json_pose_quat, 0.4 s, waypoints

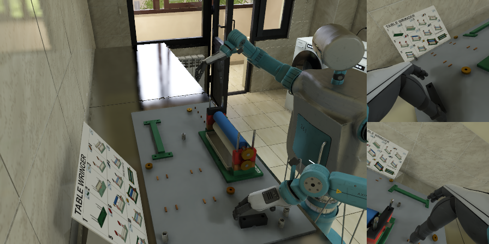R 449 -371 253, 18 21 -96, 97 -21 14, 95, tips 15 -8 124, 21 102 125, 4 102 125. L 515 246 68, -3 -34 -94, -100 9 0, 96, tips 15 11 123, 22 -104 125, 4 -105 125. Base. Camera 851 747 713, -20 -84 -50, -97 25 -2
{"right": {"position": [0.449, -0.371, 0.253], "rotation": [0.024, -0.765, -0.629, -0.137], "gripper": 0.095, "thumb": [0.015, -0.008, 0.124], "index": [0.021, 0.102, 0.125], "middle": [0.004, 0.102, 0.125]}, "left": {"position": [0.515, 0.246, 0.068], "rotation": [0.127, 0.664, -0.728, 0.115], "gripper": 0.096, "thumb": [0.015, 0.011, 0.123], "index": [0.022, -0.104, 0.125], "middle": [0.004, -0.105, 0.125]}, "base": [0.000, 0.000, 0.000]}

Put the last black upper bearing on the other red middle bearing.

{"right": {"gripper": 0.096, "index": [0.022, 0.102, 0.125], "middle": [0.004, 0.101, 0.125]}, "left": {"position": [0.513, 0.247, 0.034], "rotation": [0.130, 0.663, -0.728, 0.118]}}
